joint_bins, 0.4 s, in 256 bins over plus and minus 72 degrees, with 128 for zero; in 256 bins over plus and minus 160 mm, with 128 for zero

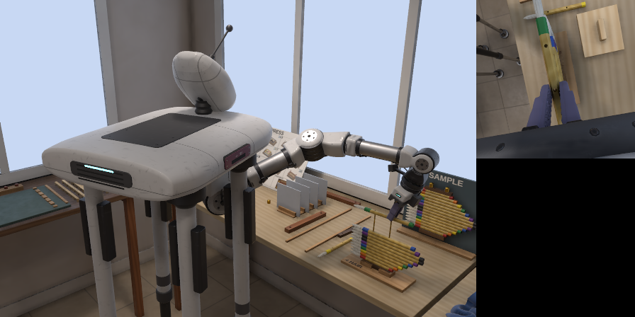R joints 43 117 109 60 60 109 -169, 451 -533 1010, 10 34 -94, 94 -33 -1, 13. Torso joints 572. Base. Camera -920 -713 1665, 83 45 -33, 48 -88 -1

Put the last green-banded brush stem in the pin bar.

127 125 129 131 129 124 126 0 128 128 128 128
